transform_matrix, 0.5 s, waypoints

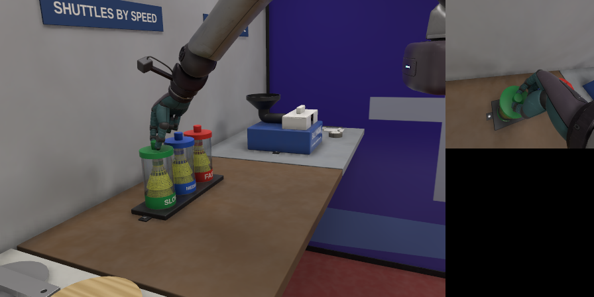R 691 63 972, 20 22 -96, 74 -68 0, 10, tips 16 28 124, 16 61 125, 6 45 63, -10 43 56, -22 42 51. Base. Camera 229 798 1172, 35 -90 -25, -93 -36 -4
matrix: 0.646 0.737 0.196 0.691 0.704 -0.676 0.218 0.063 0.293 -0.003 -0.956 0.972; gripper: 0.010; thumb: 0.016 0.028 0.124; index: 0.016 0.061 0.125; middle: 0.006 0.045 0.063; ring: -0.010 0.043 0.056; little: -0.022 0.042 0.051
base: 0.000 0.000 0.000

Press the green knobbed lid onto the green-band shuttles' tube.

matrix: 0.639 0.743 0.197 0.691 0.710 -0.669 0.218 0.063 0.294 0.000 -0.956 0.972; gripper: 0.018; thumb: 0.015 0.024 0.124; index: 0.015 0.068 0.125; middle: 0.006 0.044 0.066; ring: -0.010 0.042 0.058; little: -0.021 0.041 0.052
base: 0.000 -0.001 0.000
